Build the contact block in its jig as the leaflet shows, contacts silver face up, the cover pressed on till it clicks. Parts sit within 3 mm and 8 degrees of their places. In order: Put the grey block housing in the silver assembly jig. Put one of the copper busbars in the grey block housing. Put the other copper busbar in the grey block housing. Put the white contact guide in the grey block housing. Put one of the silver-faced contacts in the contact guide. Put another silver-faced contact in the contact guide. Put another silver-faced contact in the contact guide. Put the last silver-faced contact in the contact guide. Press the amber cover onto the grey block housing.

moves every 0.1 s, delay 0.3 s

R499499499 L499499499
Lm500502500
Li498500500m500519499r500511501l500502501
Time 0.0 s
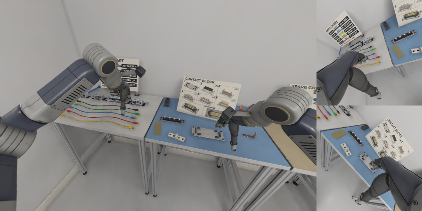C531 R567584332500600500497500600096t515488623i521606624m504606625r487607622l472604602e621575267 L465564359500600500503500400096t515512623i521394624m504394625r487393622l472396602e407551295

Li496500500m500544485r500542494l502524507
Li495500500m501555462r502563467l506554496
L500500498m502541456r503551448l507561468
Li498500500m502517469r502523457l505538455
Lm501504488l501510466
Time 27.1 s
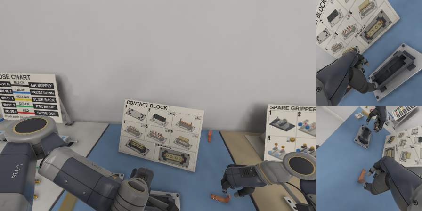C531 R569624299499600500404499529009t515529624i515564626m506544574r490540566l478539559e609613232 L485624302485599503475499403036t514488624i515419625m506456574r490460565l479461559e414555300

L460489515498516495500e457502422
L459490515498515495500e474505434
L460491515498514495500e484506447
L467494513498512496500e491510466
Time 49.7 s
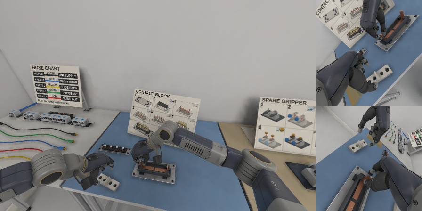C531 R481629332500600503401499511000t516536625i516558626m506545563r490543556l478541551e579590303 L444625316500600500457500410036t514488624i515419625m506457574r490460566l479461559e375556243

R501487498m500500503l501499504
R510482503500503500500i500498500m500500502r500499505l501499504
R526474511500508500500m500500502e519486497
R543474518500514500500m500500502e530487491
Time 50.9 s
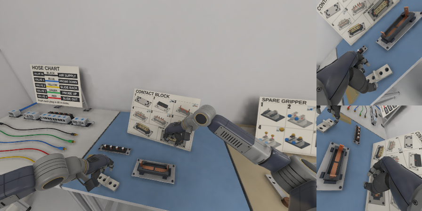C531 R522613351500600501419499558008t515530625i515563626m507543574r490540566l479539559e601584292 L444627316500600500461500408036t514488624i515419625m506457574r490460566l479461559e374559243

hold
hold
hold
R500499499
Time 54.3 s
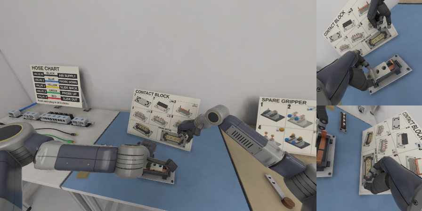C531 R534615356500600500427500569008t515530625i515563626m507544574r490540566l479539559e606585286 L494613325498599510480510403016t515476624i515434625m507455563r490458557l478459551e409558297

L499506498
hold
hold
hold
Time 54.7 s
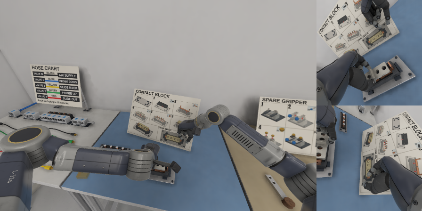C531 R535615356500600500427500569008t515530625i515563626m507544574r490540566l479539559e606585286 L496622329498599512482512402017t515476624i515434625m507455563r490458556l478459551e414563300

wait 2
L499500499
hold
L499499499
hold
L499499499
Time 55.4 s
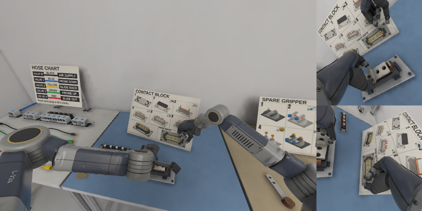C531 R534615356500600500427500569008t515530625i515563626m507544574r490540566l479539559e606585286 L496622329498599512482512402017t515476624i515434625m507455563r490458556l478459551e414563300

hold
L499501500
L500503500500499501500
L500505500
L500504499
L499504499
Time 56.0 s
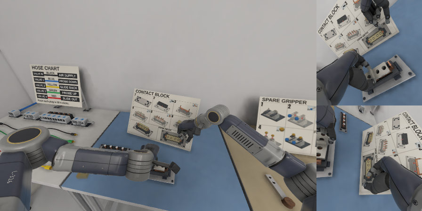C531 R534615356500600500427500569008t515530625i515563626m507544574r490540566l479539559e606585286 L495623329498599512482512402017t515476624i515434625m507455563r490458556l478459551e413564300

L499504499
L500503499
L502501499
L502501499500500499500
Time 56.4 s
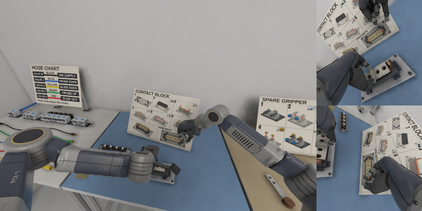C531 R534615356500600500427500569008t515530625i515563626m507544574r490540566l479539559e606585286 L496625329497599512482512402017t515476624i515434625m507455563r490458556l478459551e414565300

L500501499500500497500
L498501498499500496500
L497500497
L498500497497500500500
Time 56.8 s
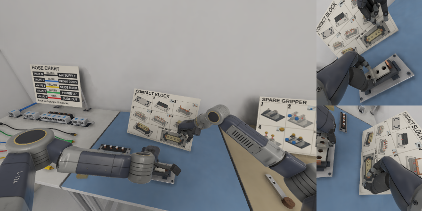C531 R534615356500600500427500569008t515530625i515563626m507544574r490540566l479539559e606585286 L496626329498599512482512402017t515476624i515434625m507455563r490458556l478459551e415566301

L499501500494500502500
L500501502492500502500
L501502502493500502500e503497502
L500503501496500501500
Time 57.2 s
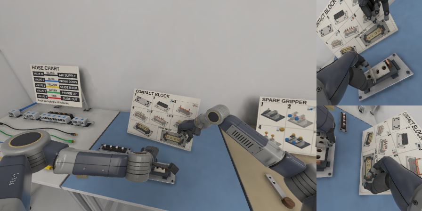C531 R535615356500600500427500569008t515530625i515563626m507544574r490540566l479539559e606585286 L496627329500600508483508402017t515476624i515434625m507455563r490458556l478459551e412567299

L500505500
L499505499
hold
hold
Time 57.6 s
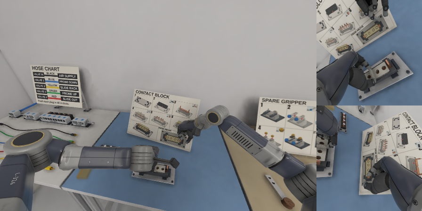C531 R534616356500600500427500569008t515530625i515563626m507544574r490540566l479539559e606585285 L496629329498600500483499402017t515476624i515434625m507455563r490458556l478459551e413567300

L500499500
hold
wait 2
L500500499t501489498i501510498
Lt500496499i500504499
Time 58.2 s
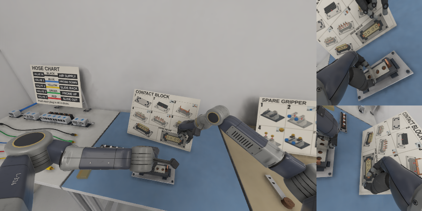C531 R535616356500600500427500569008t515530625i515563626m507544574r490540566l479539559e606585285 L496630330498600500483499402017t515476624i515434625m507455563r490458556l478459551e414568300

Lt500501500i500499500
L499500499t500502500i500498500
Lt500503500i500497500
L499499499t500504500i500496500
L500495499t500504500i500494500m500501505r500500503l500501502
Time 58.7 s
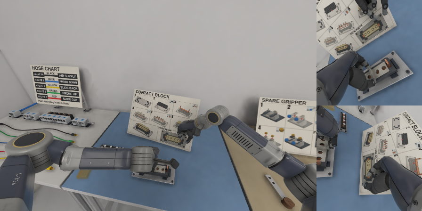C531 R535616356500600500427500569008t515530625i515563626m507544574r490540566l479539559e606585285 L496630330498600500483500402018t515477624i515433625m507455562r490458556l478459551e414568300

L500491499t500502500m500502507r500501504l500502505
L499488498m500502507r500502507l500501504e500492500
L496486500m499500506e498489499
Re499500502 L483479510m499500505r500501505l501500502e484487491
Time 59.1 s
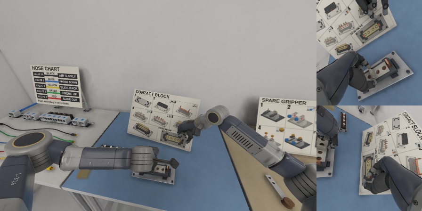C531 R535616356500600500427500569008t515530625i515563626m507544574r490540566l479539559e606585285 L496629330498600500483500401025t514481624i515428625m507455564r490458557l478459552e413568300

L467476519r500500502e471487482
L453485528m500500502r500500502l500500502e463494474
L445498532500500499500l500500502e463500470
L443507534t501499500e466507470
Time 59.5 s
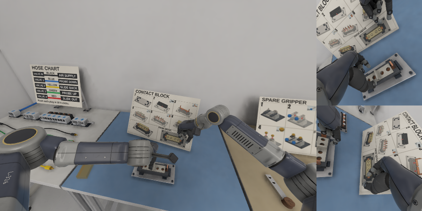C531 R534615356500600500427500569008t515530625i515563626m507544574r490540566l479539559e606585286 L494624330498600500482500402026t514482624i515426625m506457572r490460563l478460556e410562298

L444510534e473509474
L448515531501500499500e480509478
L454515527l500501501
L470512518
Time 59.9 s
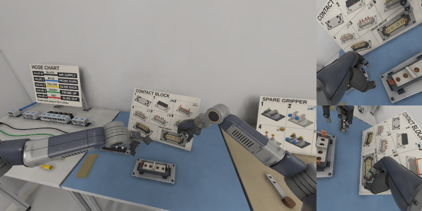C531 R535615356500600500427500569008t515530625i515563626m507544574r490540566l479539559e607584286 L471620345499600499483499402026t515482624i515425625m506457574r490460566l478460559e395561286

L487510507
L497506501
hold
hold
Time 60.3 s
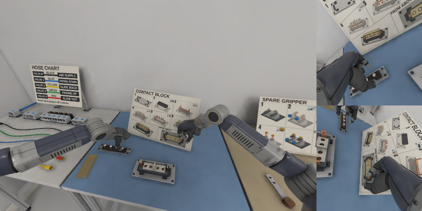C531 R535615356500600500427500569008t515530625i515563626m507544574r490540566l479539559e607584286 L452626357500600500483500402025t515481624i515425625m506457574r490460566l478461559e388565278

hold
hold
hold
L501499499
hold
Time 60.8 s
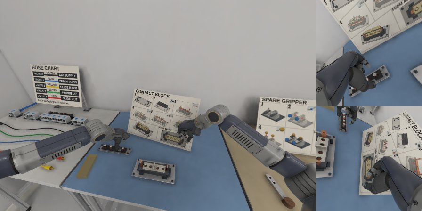C531 R535615356500600500427500569008t515530625i515563626m507544574r490540566l479539559e607584286 L451627357500600500483500402025t515481624i515425625m506457574r490460566l478461560e388567278

L501499499
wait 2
L500502499t500496500i500504500
L500506498t500495500i500505500
L500507498i500505500
L500507499t500496500i500505500
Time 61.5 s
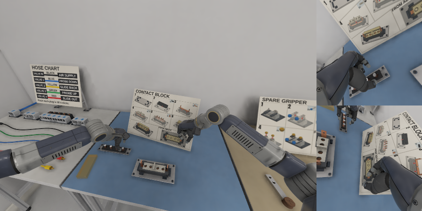C531 R535615356500600500427500569008t515530625i515563626m507544574r490540566l479539559e607584286 L451627357500600500483500402025t515481624i515425625m506457574r490460566l478461560e388567278

L500506499t500496500i500505500
L501505499t500496500i500505500
L500503499t500496500i500505500
L500503499t499496500i500505500
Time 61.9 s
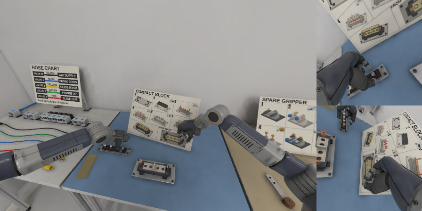C531 R535615356500600500427500569008t515530625i515563626m507544574r490540566l479539559e607584286 L451630357500600500483500402019t515476624i515430625m506457574r490460566l478461560e388568278

L500502499t499496500i500506500
L500501499t500496500i501506500
Lt500496500i500506500
Lt500496500i500506500
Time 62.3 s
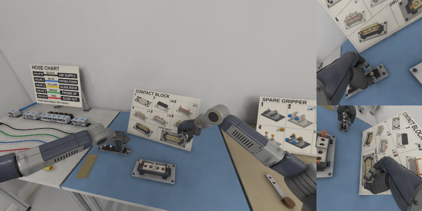C531 R535615356500600500427500569008t515530625i515563626m507544574r490540566l479539559e607584286 L451632357500600500483500402010t515471624i515436626m506457574r490460566l478461560e388570278

Lt500495500i501506500
Lt501497499i501504498
Lt501493497i502508496m500500498r500500498l501499498
Lt501489496i502512495m500500497r500500497
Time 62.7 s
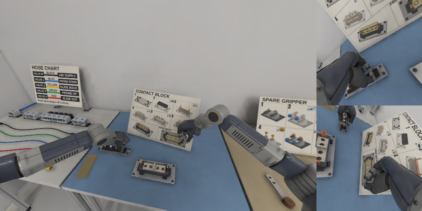C531 R535615356500600500427500569008t515530625i515563626m507544574r490540566l479539559e607584286 L451633357500600500483500402003t515467625i516442626m506457574r490460566l478461560e388570278

L500496499t501488496m500500497l501499497
L503490498m500500497r500500497e501493502
L514480494m500500497r500500497l500500498e505488507
L529472489m500500497r500500497l500500498e508485512
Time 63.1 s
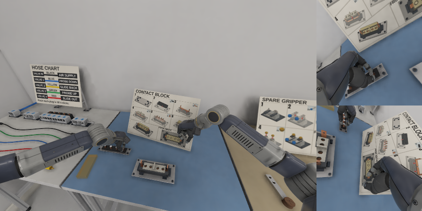C531 R535615356500600500427500569008t515530625i515563626m507544574r490540566l479539559e607584286 L451633357500600500483500402002t515467624i517444625m506456573r490460565l479461559e388570278

L544469484m500500497r500500497l500500498e516484521
L554468480500500500500e524482526
L557467476501500500500m500500497r500499497l500499498e527482527
L554470470e529483525
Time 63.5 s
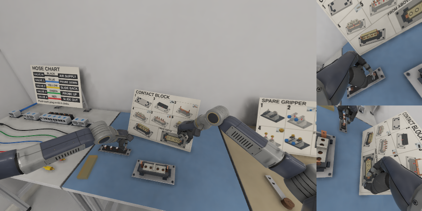C531 R535616356500600500427500569008t515530625i515563626m507544574r490540566l479539559e607585285 L457626355500600501483501402001t515466624i516444626m506456569r490460561l479460555e390566281

L537481460501500500500m500500497l500499498e519487515
L519498454e506497505
L505523466501500499500m500499498r500499499l500499498e501510501
L499542483e500522501
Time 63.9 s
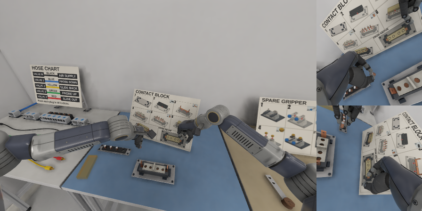C531 R534615356500600500427500569008t515530625i515563626m507544574r490540566l479539559e606585285 L481612345500600502483502402001t515466624i516444626m506456566r490459558l478459553e401558292

L499535494e499521501
L499519498500501500500r499499499e499510500
L500507498e501504500
L500501498
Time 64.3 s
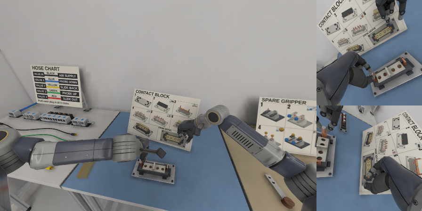C531 R535615356500600500427500569008t515530625i515563626m507544574r490540566l479539559e606585286 L486620332501600503483503402002t515466624i516444626m506455563r490458557l478458551e403561293

hold
hold
hold
hold
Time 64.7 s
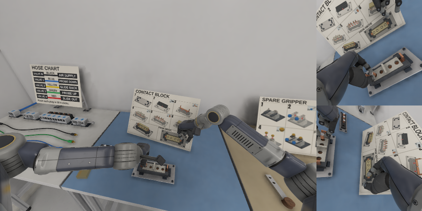C531 R534615356500600500427500569008t515530625i515563626m507544574r490540566l479539559e606585286 L486625331501600503482503402002t515466624i516444626m506455563r490458556l478458551e403564293

L499500500
hold
hold
L499499499
hold
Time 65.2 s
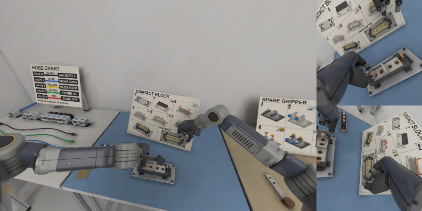C531 R535615356500600500427500569008t515530625i515563626m507544574r490540566l479539559e606585286 L486625331501600503482503402002t515466624i516444626m506455563r490458556l478458551e402564293

hold
L500502499
L500505500
L500506500
L500506499
L500506499
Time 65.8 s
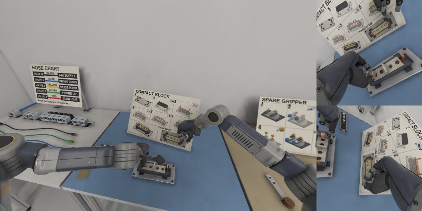C531 R535615356500600500427500569008t515530625i515563626m507544574r490540566l479539559e606585286 L485625331501600503482503402002t515466624i516444626m506455563r490458556l478458551e402564293

L499506499
hold
hold
Lt502489497r500499500
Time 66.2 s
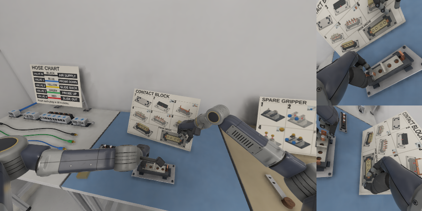C531 R535615356500600500427500569008t515530625i515563626m507544574r490540566l479539559e606585286 L485628331501600503482503402002t515466624i516444626m506455563r490458556l478458551e403566293

hold
Lt502492498i501508497
L500500499t500497499i500503499
L500501499t499501500i500499500r500501500
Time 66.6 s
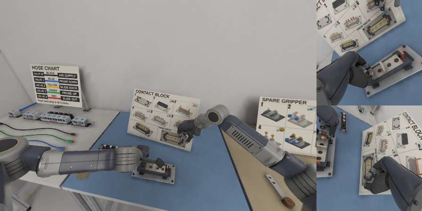C531 R535615356500600500427500569008t515530625i515563626m507544574r490540566l479539559e606585286 L485629331501600503482503402002t515466624i516444626m506455563r490458556l478458551e402567293

Lt499502500i500498500
Lt500503500i500497500
Lt500505500i500496500
L500499499t500512500i499489500m500502503r500501504l500502504
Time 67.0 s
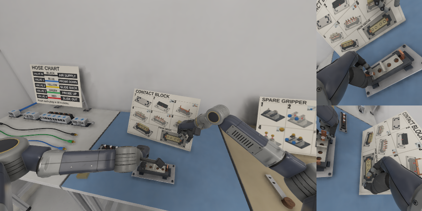C531 R535615356500600500427500569008t515530625i515563626m507544574r490540566l479539559e606585286 L485630331501600503482503402003t515467624i516443626m506455563r490457556l478458551e402567293

L500495499t500513500i499489500m500501503l500501503
L500491498t500513501i499488500m500501508r500501507l501502505
L500489499t500503501i500496500l501501502e499492500
L498486498t500496500i499500500m500500504r500501504l500500502e499489500
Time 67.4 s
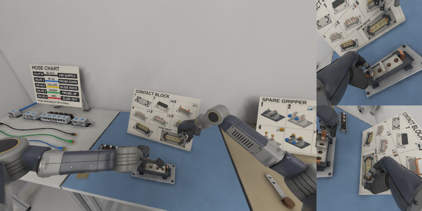C531 R535615356500600500427500569008t515530625i515563626m507544574r490540566l479539559e606585286 L485629331501600503482503402008t515470624i516440625m506456564r490458557l478459551e403567293

L491474495i500502500m500500502r500500502l500500502e491483492
L481467493499500500500m500500502r500500502e482480484
L464479497i500501500e471486471
L451498506499500500500m500500502r500500501l500500502e463499461
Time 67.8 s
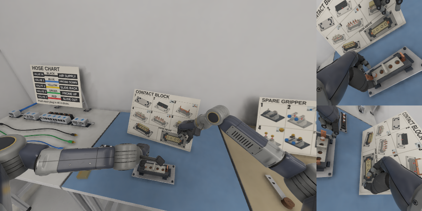C531 R535615356500600500427500569008t515530625i515563626m507544574r490540566l479539559e606585285 L485625331501600503482503402022t515480625i515429626m506457571r490460564l478460556e402564293

L449507522499500500500e469505464
L453510535e481506475
L457511542499500500500m500499501l501500501e490506486
L460511544
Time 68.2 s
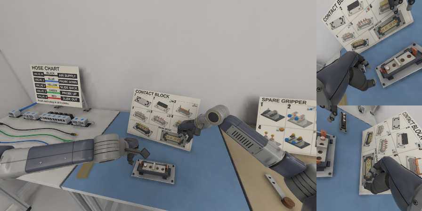C531 R534615356500600500427500569008t515530625i515563626m507544574r490540566l479539559e606585286 L471617331500600502482502402018t515476624i515430626m506457573r490460566l478461558e390559281

L464513540
L469514534500499501500
L480512522
L492510509
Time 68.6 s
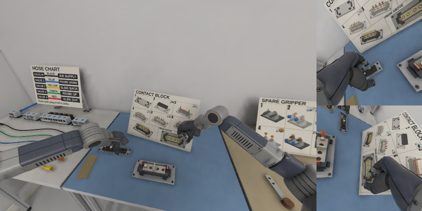C531 R535616356500600500427500569008t515530625i515563626m507544574r490540566l479539559e606585285 L452623348501600500482500402018t515476624i515430626m506457574r490460566l479461559e385562273

L498505501
hold
hold
hold
